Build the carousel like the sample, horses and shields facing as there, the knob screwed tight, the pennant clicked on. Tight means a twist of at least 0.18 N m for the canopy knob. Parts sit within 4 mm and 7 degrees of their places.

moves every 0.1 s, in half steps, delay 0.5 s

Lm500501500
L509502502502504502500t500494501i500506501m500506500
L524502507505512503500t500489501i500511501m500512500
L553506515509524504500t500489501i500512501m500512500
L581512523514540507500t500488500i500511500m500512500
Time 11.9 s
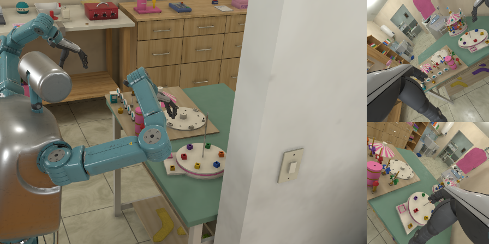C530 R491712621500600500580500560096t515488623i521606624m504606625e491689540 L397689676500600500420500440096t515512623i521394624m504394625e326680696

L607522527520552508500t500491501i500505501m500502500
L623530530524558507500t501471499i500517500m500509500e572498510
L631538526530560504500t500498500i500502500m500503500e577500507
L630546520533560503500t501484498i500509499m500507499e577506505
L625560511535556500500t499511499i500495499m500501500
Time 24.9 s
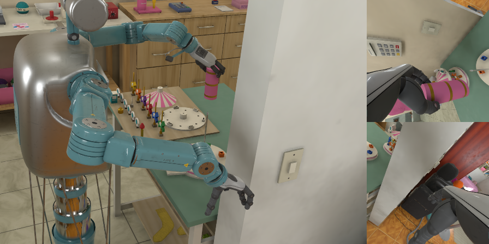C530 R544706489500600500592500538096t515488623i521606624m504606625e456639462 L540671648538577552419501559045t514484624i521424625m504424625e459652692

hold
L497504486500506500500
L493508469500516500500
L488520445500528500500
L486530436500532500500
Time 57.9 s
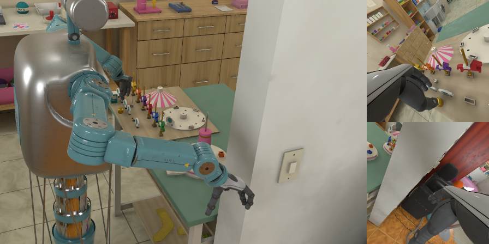C530 R545706489500600500592500538096t515488623i521606624m504606625e456639462 L443744734500600500486500401030t515476625i521430625m504431625e375659719

L495526507
L500514498500500500500
hold
L500500500
hold
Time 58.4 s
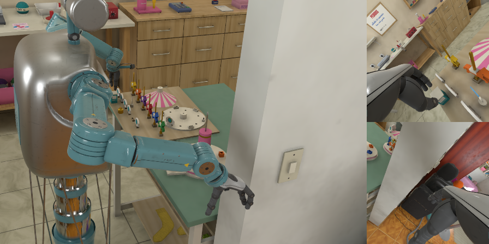C530 R545706489500600500592500538096t515488623i521606624m504606625e456639462 L429747759501600500533500406030t515476625i521430625m504431625e376662719

hold
Lt500503500i500497500m501497500
Lt500509500i500492500m501491500
Lt500511500i500490500m500489501
Li500492500m500492500
hold
Lm500499500
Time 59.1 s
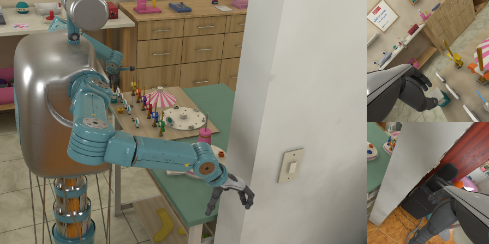C530 R545706489500600500592500538096t515488623i521606624m504606625e456639462 L429749759500600500534500406030t515476625i521430625m504431625e376663719

hold
hold
L500502500
L500510500
L502520500500498502500
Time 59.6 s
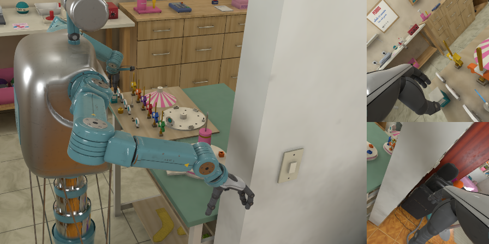C530 R545706489500600500592500538096t515488623i521606624m504606625e456639462 L429749759501600500534500406052t515487625i521420625m504420625e376663719

L502530498e512520499
L500536500
L500532500
L498524500
L500512500
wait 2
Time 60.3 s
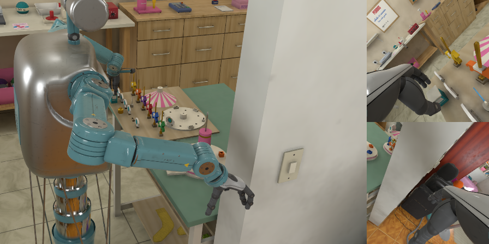C530 R545706489500600500592500538096t515488623i521606624m504606625e456639462 L429753759500600500534500406052t515487625i521420625m504420625e378666719

Lt500499500i500501500m500501500
Lt500494500i500505500m500505500
hold
Li500505500m500505500
Lt500496500i500505500m500505500
Lt500496500i500505500m500505500
Lt500496500i500505500m500505500
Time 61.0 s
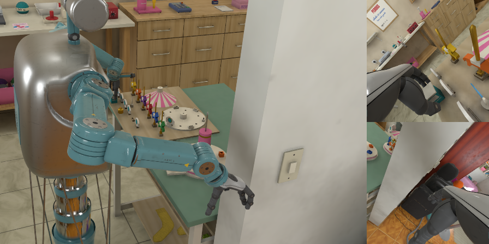C530 R545706489500600500592500538096t515488623i521606624m504606625e456639462 L429758759500600500534500406052t515487625i521420625m504420625e379669718

Lt500495500i500506500m500505500
Lt500495500i500505500m500505500
Lt500495500i500506500m500505500
Lt500495500i500506500m500505500
Lt500500499i500501500m500503500
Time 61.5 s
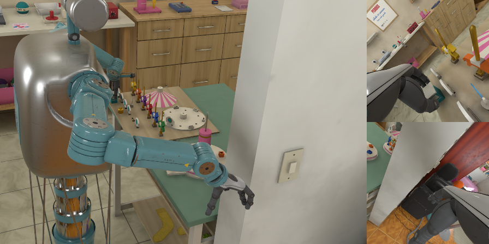C530 R545706489500600500592500538096t515488623i521606624m504606625e456639462 L429758759500600500534500406038t515480625i521428626m504428625e379669718

Lt501493498i500504499m500502499
Lt501487497i500507498m500503499
Lt501483496i500509497m500504498
L500492500t501485496
L500478500i499511497m500506498
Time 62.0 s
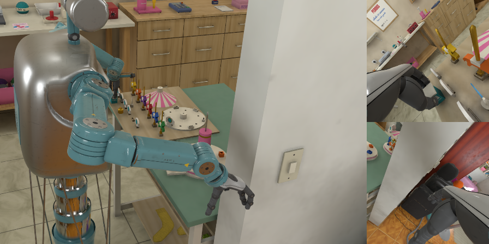C530 R545706489500600500592500538096t515488623i521606624m504606625e456639462 L429758759500600500534500406026t515475625i521435626m504435626e379669718

L503454495500502500500t501485496
L509428486500506500500
L522420462500516500500
L540428434500528500500
L556450410498538500500
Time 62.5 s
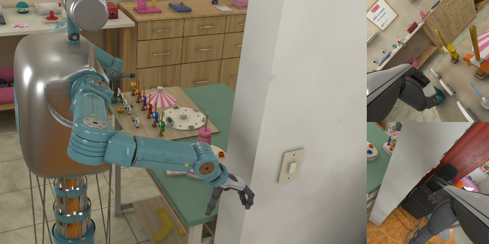C530 R545706489500600500592500538096t515488623i521606624m504606625e456639462 L429757759500600500534500406023t515473624i521435626m504434626e379668718

L565470395498544500500
L569484388498546500500
L571490388500546500500
L571490388500546500500
L571488388500548500500
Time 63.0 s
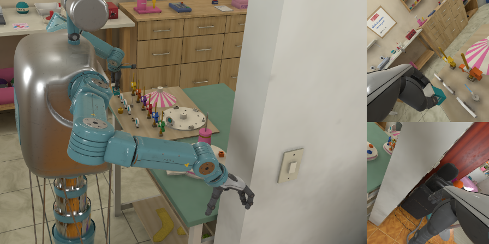C530 R545706489500600500592500538096t515488623i521606624m504606625e456639462 L435740749500600501520501402023t515473624i521435626m504435626e376658719

L571488386498548500500e547562491
L571490386498548500500e555562490
L571488388498546498500e564562484
L569488388500546498500e571562478
L569488386500548500500e578558472
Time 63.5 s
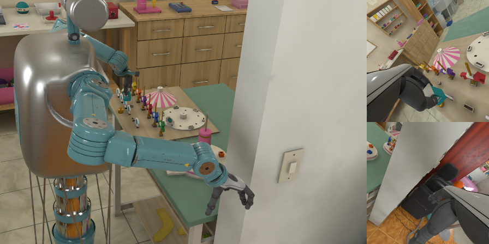C530 R545706489500600500592500538096t515488623i521606624m504606625e456639462 L453736720500600501479501402023t515473624i521435626m504435626e382670719

L571488386500548500500e583552469
L571488388498548500500e586542464
L571488388498546500500e588534462
L569490388498546498500e586528456
L569494388500546498500e586522454
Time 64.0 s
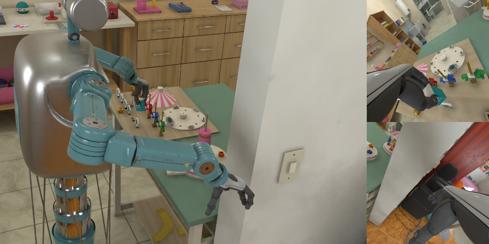C530 R545706489500600500592500538096t515488623i521606624m504606625e456639462 L471732691500600501441501419023t515473624i521435626m504435626e399686714

L563506398500542500500
L554522412500538500500
L540544434498530500500
L532564450498522498500
L521578467498514498500
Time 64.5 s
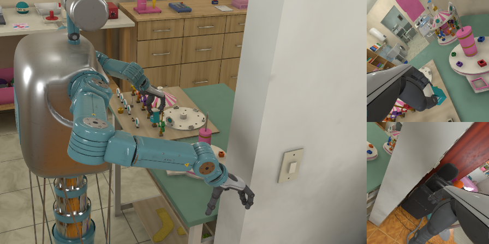C530 R545706489500600500592500538096t515488623i521606624m504606625e456639462 L489730661500600500413500451023t515473624i521435626m504435626e422695703

L512584481500508498500e492522481
L505574493
L500554498
L498530500
hold
